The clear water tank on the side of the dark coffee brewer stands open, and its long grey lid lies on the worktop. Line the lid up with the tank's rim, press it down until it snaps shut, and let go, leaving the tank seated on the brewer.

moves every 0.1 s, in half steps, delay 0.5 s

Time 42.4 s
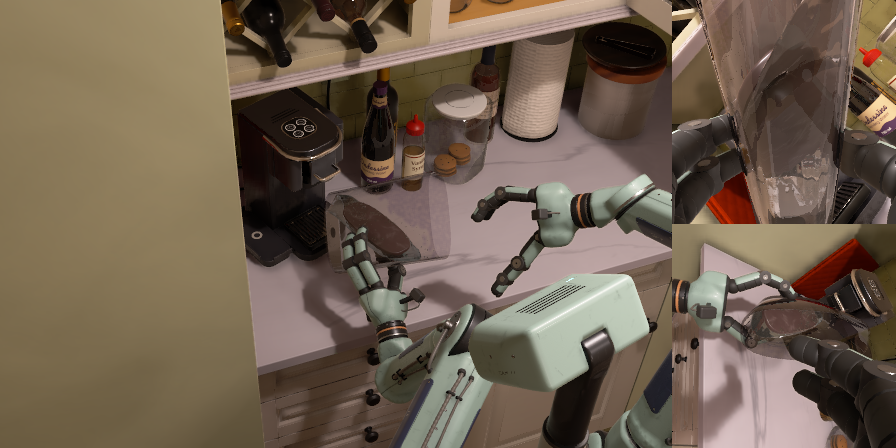C544 R567797562422550536494436576114t500379658i515513678m485518678e635727456 L515832585481462591563566541062t500543676i515457679m485459678e552783480

hold
hold
hold
hold
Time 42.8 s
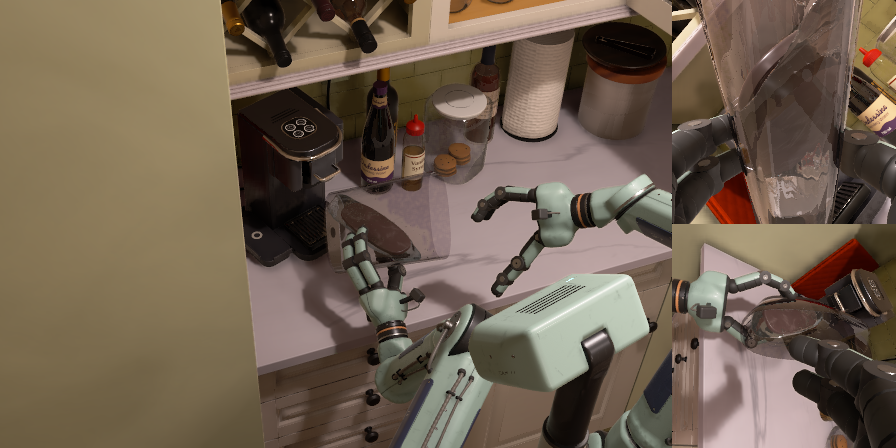C544 R567797562422550536494436576114t500379658i515513678m485518678e635727456 L515832585481462591563566541062t500543676i515457679m485459678e552783480

hold
hold
hold
hold
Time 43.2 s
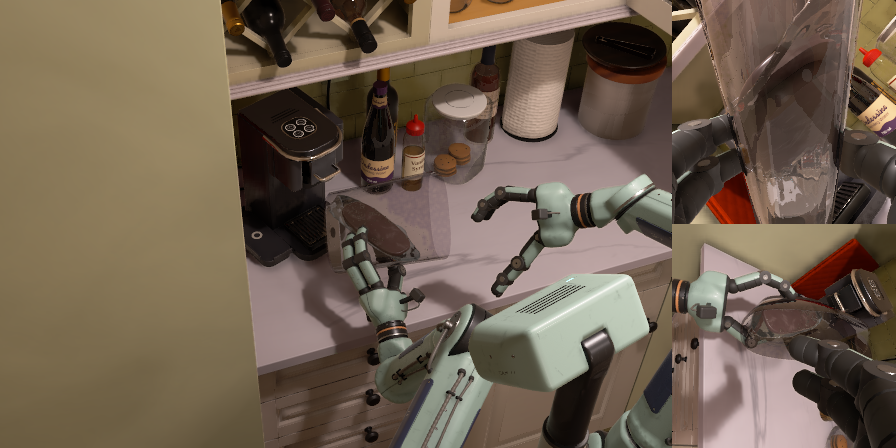C544 R567797562422550536494436576114t500379658i515513678m485518678e635727456 L515832585481462591563566541062t500543676i515457679m485459678e552783480

hold
hold
hold
hold
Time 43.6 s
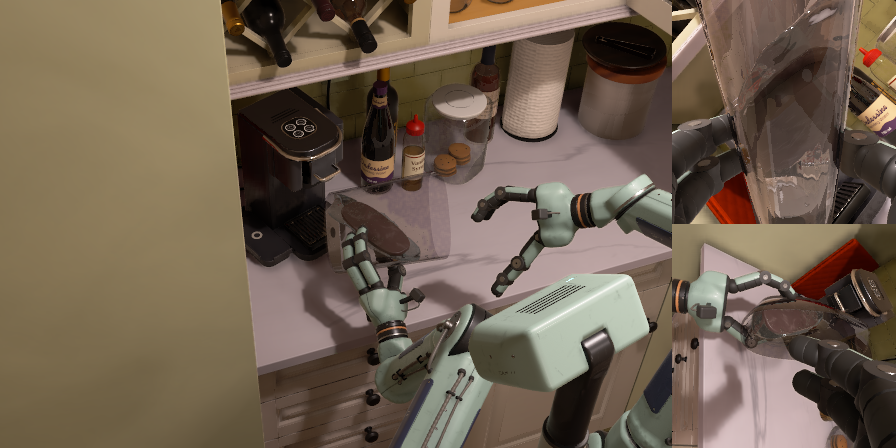C544 R567797562422550536494436576114t500379658i515513678m485518678e635727456 L515832585481462591563566541062t500543676i515457679m485459678e552783480

hold
hold
hold
hold
